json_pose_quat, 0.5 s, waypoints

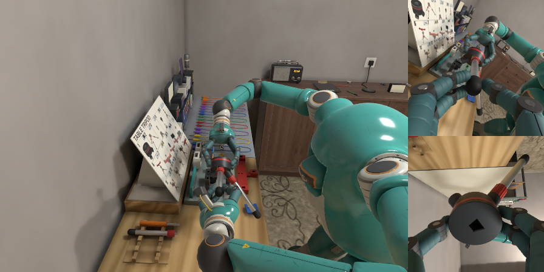R 448 7 253, -3 90 -43, -100 -3 0, 56, tips 0 -39 145, 12 35 146, -12 34 146. L 448 206 297, 0 -98 -21, -84 -11 53, 13, tips 0 15 145, 12 -15 146, -12 -15 147. Base. Camera 453 751 747, 6 -88 -47, -100 -8 1
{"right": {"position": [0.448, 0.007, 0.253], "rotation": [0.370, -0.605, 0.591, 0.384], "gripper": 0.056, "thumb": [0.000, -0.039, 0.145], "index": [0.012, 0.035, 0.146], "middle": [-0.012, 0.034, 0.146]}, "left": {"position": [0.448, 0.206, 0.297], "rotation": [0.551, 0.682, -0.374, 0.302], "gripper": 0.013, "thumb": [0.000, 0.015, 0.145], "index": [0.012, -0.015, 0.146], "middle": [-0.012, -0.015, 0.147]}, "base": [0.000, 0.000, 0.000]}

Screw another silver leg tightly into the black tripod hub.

{"right": {"position": [0.448, 0.007, 0.254], "rotation": [0.371, -0.604, 0.591, 0.385], "gripper": 0.041, "thumb": [0.000, 0.000, 0.132], "index": [0.012, 0.004, 0.136], "middle": [-0.012, 0.003, 0.136]}, "left": {"position": [0.448, 0.206, 0.298], "rotation": [0.589, 0.729, -0.272, 0.217], "gripper": 0.027, "thumb": [0.000, 0.022, 0.145], "index": [0.012, -0.022, 0.146], "middle": [-0.012, -0.021, 0.147]}}
